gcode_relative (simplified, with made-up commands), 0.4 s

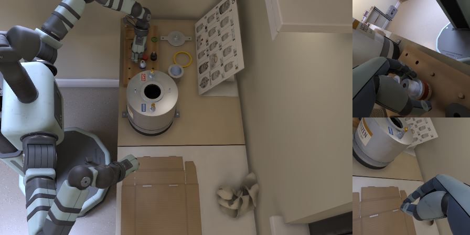R 360 -264 1048, 0 0 -100, 83 56 0, 0, tips 13 37 104, 14 46 105, 5 37 57, -8 35 50. L 449 346 820, -1 -1 -100, 29 96 -1, 46, tips 13 -9 105, 20 -67 105, 5 -67 105, -8 -34 56. Base. Camera 372 -599 2264, 14 38 -91, 99 -14 9

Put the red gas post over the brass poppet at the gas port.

T1 G91 G1 X0.0 Y0.0 Z0.0 A0.0 B0.0 C0.0 S0.4
T2 G91 G1 X0.0 Y-0.3 Z-3.6 A-0.1 B-0.1 C-0.8 S32.5
T2 M100 (thumb) 0.0 -5.5 0.0
T2 M100 (index) 0.0 6.2 0.0
T2 M100 (middle) 0.0 6.2 0.0
